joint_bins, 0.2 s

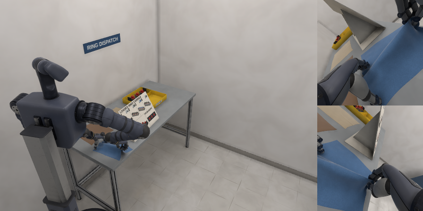R joints 38 44 -98 107 -2 -76 114, 394 -201 54, 2 -1 -100, 93 -37 2, 0, tips 14 48 120, 20 58 125, 4 56 124, -12 54 122, -28 56 109. L joints 9 12 -49 84 -3 -46 30, 439 1 14, 2 -1 -100, -90 43 -2, 96, tips 15 8 123, 21 -105 124, 4 -106 126, -13 -107 122, -28 -104 102. Torso joints 933. Base. Camera -835 -792 1246, 84 20 -51, 23 -97 0

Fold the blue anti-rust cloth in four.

128 128 128 128 128 128 128 0 128 128 128 128 128 128 128 128 128 128 128 128 128 128 128 123 130 129 132 122 134 131 255 129 128 127 128 128 128 129 128 128 128 128 128 128 128 128 128 128 128 128
